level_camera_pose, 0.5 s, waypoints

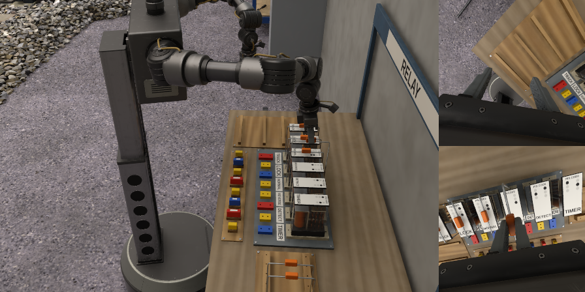R 308 942 1304, 14 99 -2, -9 0 -100, 13. L 124 988 1878, 9 99 5, 49 0 -87, 71. Base. Camera 1255, -2 60 80, 100 3 0
R577736576514599498491500400013 L531747720509599505549500413071 B500500500

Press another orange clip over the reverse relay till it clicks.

R577760576514599498491500400000
